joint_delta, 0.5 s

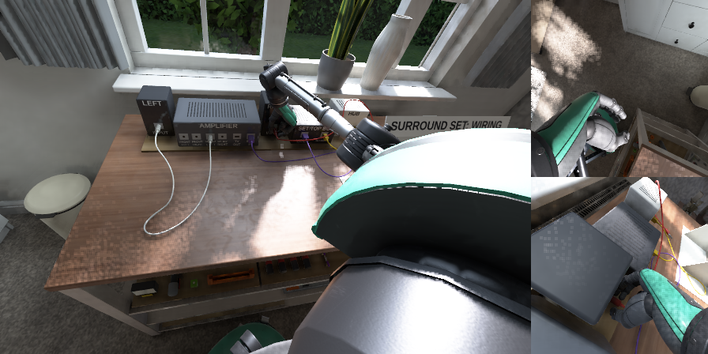R joints 52 58 -30 65 39 -99 116, 520 -588 58, 24 15 -96, -51 -82 -26, 21, tips 15 29 124, 23 65 125, 6 65 126, -10 40 62, -22 39 55. L joints 58 73 -31 114 -94 106 -32, 467 314 220, 32 -58 -75, 26 -70 66, 22, tips 15 -28 125, 24 -65 126, 6 -65 126, -10 -40 66, -21 -39 59. Torso joints 209. Base. Head -46 40. Camera 130 -61 497, 42 -55 -72, -71 -70 12

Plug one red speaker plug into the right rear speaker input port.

R493503503509503501505494t501504499i500497499m500497499r500500504l501500504 L500500500500500500500501t500501500i500500500m500500500r500500500l500500500 B500500500
